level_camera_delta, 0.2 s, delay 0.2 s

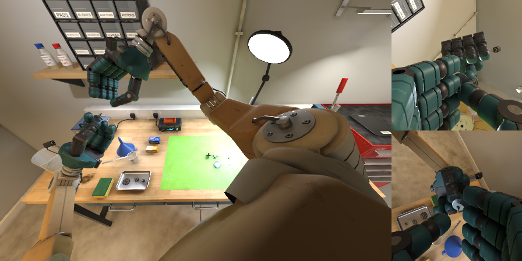R -287 233 399, -62 66 -42, -78 -45 44, 16, tips 0 -22 180, 43 19 183, 14 19 183, -14 19 183, -43 19 183. L -358 326 355, 54 -66 53, 14 -55 -83, 0, tips 0 15 179, 43 -6 183, 14 -6 183, -14 -6 183, -43 -6 183. Camera 731, 0 70 71, 100 0 0

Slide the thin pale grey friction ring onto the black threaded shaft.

R500500500500500500501t500500500i500500500m500500500r500500500l500500500 L490510512508476514500t500491496i500504499m500504499r500504499l500504499
